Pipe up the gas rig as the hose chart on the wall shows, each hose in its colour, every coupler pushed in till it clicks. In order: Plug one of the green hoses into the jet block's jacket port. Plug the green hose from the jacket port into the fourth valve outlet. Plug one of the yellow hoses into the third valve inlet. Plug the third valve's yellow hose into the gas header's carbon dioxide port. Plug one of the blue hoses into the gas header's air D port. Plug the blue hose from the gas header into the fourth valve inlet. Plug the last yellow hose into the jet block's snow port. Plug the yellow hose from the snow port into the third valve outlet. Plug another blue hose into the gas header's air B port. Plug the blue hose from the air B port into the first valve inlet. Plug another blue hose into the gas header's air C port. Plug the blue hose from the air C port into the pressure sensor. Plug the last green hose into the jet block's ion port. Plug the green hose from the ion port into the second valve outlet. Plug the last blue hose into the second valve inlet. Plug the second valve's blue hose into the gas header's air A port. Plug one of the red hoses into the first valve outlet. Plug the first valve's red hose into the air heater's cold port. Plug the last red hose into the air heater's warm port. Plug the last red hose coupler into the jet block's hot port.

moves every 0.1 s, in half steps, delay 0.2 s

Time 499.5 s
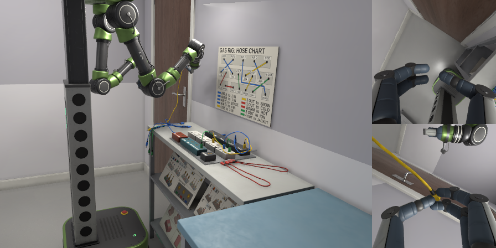C514 R496523717455523586447416495000t500493628i512512632m488499627e456547628 L427570759496594534579524444017t500517629i512484631m488484631e367556692

hold
hold
hold
hold
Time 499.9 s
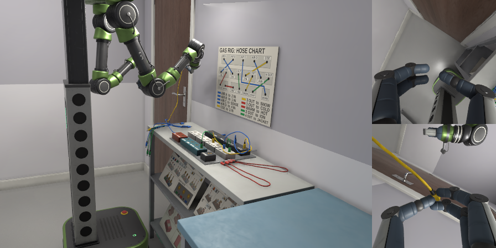C514 R496523717455523586447416495000t500493628i512512632m488499627e456547628 L427570759496594534579524444017t500517629i512484631m488484631e367556692

hold
hold
hold
hold
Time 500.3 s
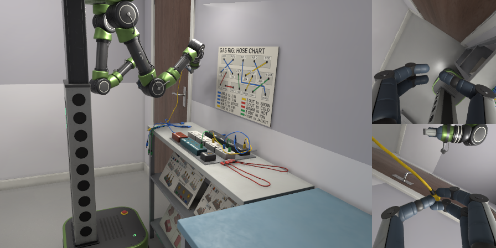C514 R496523717455523586447416495000t500493628i512512632m488499627e456547628 L427570759496594534579524444017t500517629i512484631m488484631e367556692

hold
Rt500512494i500476480
hold
hold
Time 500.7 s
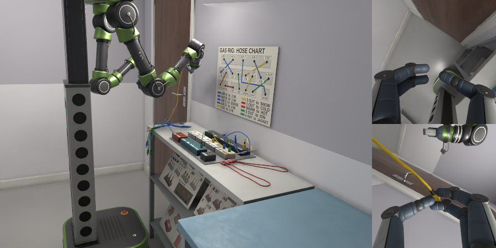C514 R496523717455523586447416495000t500493628i512512632m488499627e456547628 L427570759496594534579524444017t500517629i512484631m488484631e367556692

hold
hold
hold
hold
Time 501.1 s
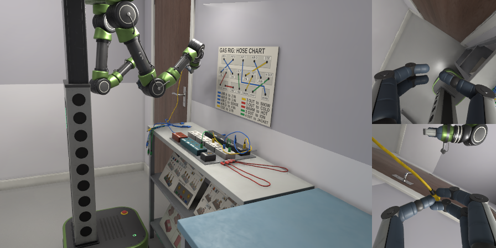C514 R496523717455523586447416495000t500493628i512512632m488499627e456547628 L427570759496594534579524444017t500517629i512484631m488484631e367556692

hold
hold
Ri500476478
hold
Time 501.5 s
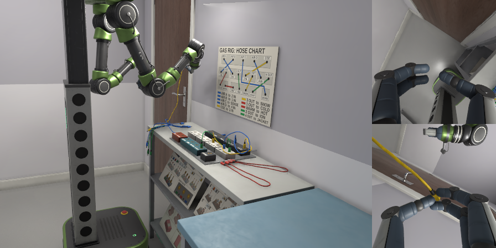C514 R496523717455523586447416495000t500493628i512512632m488499627e456547628 L427570759496594534579524444017t500517629i512484631m488484631e367556692

hold
R498498499
R500498500 B499500500
R504498502 B497500500
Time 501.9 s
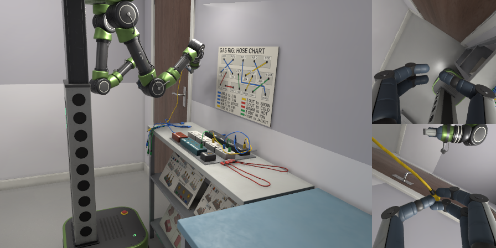C514 R496523717455523586447416495000t500493628i512512632m488499627e456547628 L427570759496594534579524444017t500517629i512484631m488484631e367556692

R510498503 B494500500
R512498504t500512495 B493500500
R515498505 B491500500
R521498508 B489500500
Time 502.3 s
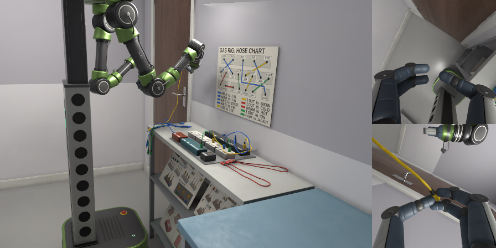C514 R496523717455523586447416495000t500493628i512512632m488499627e456547628 L426570758495594534579524444017t500517629i512484631m488484631e365556691

R526498511 B488500500
R528498512 B487500500
R529498513 B486500500
R533500515 B484500500
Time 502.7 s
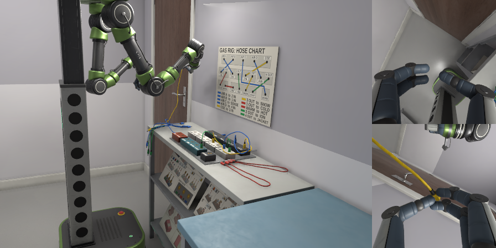C514 R495522717455523586447416495000t500493629i512512632m488499628e454545627 L421570756496594534579524444017t500517629i512484631m488484631e361556690

R533496515 B484500500
R535498515 B483500500
R535498515 B483500500
R537500515 B483500500
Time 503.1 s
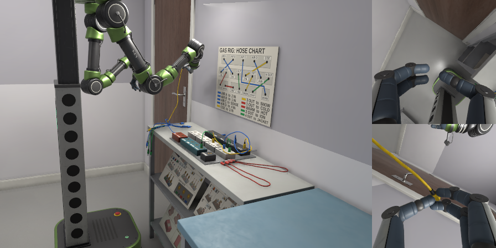C514 R495523717455523586447415495000t500493629i512512632m488499628e452543627 L416570753496594534579524444017t500517629i512484631m488484631e356556687

R537498515t500511496i500476477 B483500500
R537498515 B484500500
R535498515 B484500500
R533498515 B485500500
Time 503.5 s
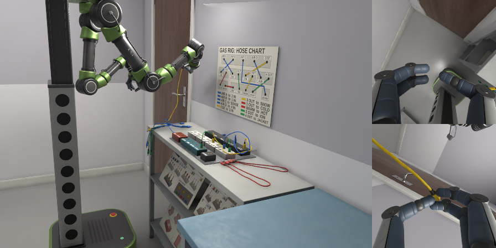C514 R495523717454523586447415495000t500493629i512512632m488499628e450539626 L409570750496594534579524444017t500517629i512484631m488484631e348556684

R531498514 B486500500
R526498511 B488500500
R524498510 B489500500
R522498509 B491500500
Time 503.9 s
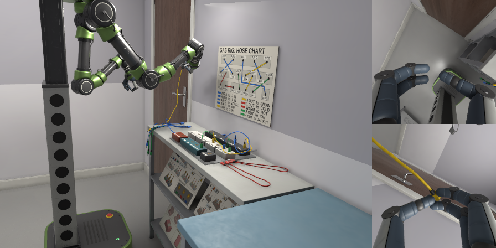C514 R495523717454523586447415495000t500493629i512512632m488499628e448536625 L403570748496594534579524444017t500517629i512484631m488484631e343556681

R517498506 B493500500
R513498505 B494500500
R510500503 B496500500
R504498500i500475476
